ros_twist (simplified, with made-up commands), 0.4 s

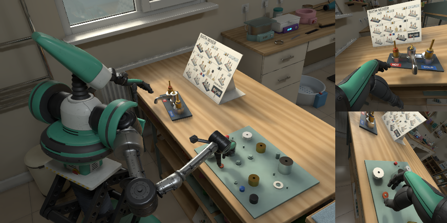R 270 -516 54, 0 0 -100, 98 19 0, 33, tips 15 23 125, 24 71 125, 6 71 126, -10 40 66, -21 39 60. L 529 54 73, -6 -46 -89, -97 23 -5, 96, tips 15 12 123, 21 -106 124, 4 -106 125, -13 -107 122, -28 -104 102. Base. Camera -527 -834 927, 67 47 -58, 51 -85 -10

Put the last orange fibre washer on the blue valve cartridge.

right_twist: {linear: {x: 0.002, y: -0.002, z: -0.010}, angular: {x: 0.00, y: 0.00, z: 0.00}}
right_gripper: {position: 0.033}
right_thumb: {thumb_x: 0.000, thumb_y: 0.000, thumb_z: 0.000}
right_index: {index_x: 0.000, index_y: 0.000, index_z: 0.000}
right_middle: {middle_x: 0.000, middle_y: 0.000, middle_z: 0.000}
right_ring: {ring_x: 0.000, ring_y: 0.000, ring_z: 0.000}
right_little: {little_x: 0.000, little_y: 0.000, little_z: 0.000}
left_twist: {linear: {x: 0.000, y: 0.000, z: 0.000}, angular: {x: 0.00, y: 0.00, z: 0.00}}
left_gripper: {position: 0.096}
left_thumb: {thumb_x: 0.000, thumb_y: 0.000, thumb_z: 0.000}
left_index: {index_x: 0.000, index_y: 0.000, index_z: 0.000}
left_middle: {middle_x: 0.000, middle_y: 0.000, middle_z: 0.000}
left_ring: {ring_x: 0.000, ring_y: 0.000, ring_z: 0.000}
left_little: {little_x: 0.000, little_y: 0.000, little_z: 0.000}
cmd_vel: {linear: {x: 0.000, y: 0.000}, angular: {z: 0.000}}
